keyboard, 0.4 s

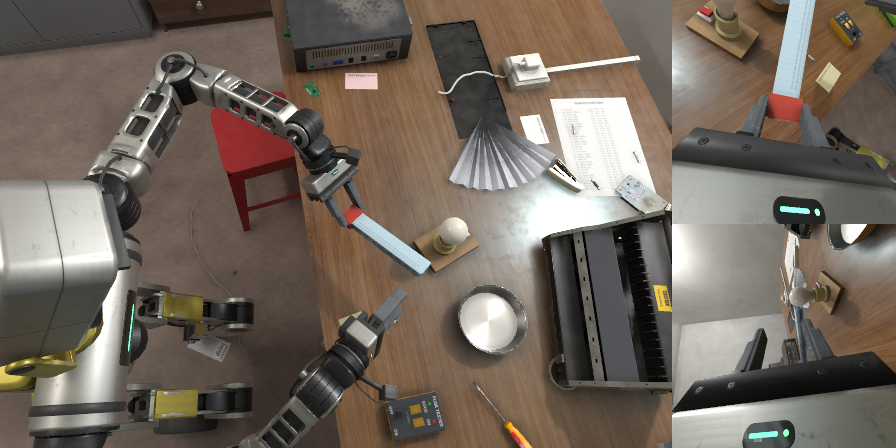R 117 796 154, 66 21 72, 0 96 -27, 51. L 37 866 360, 45 70 -55, -67 -14 -73, 43. Camera 1001, 1 93 36, 100 -1 0

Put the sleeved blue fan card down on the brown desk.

R> d3 r15 s18 L> a12 f38 w83 i5 x10
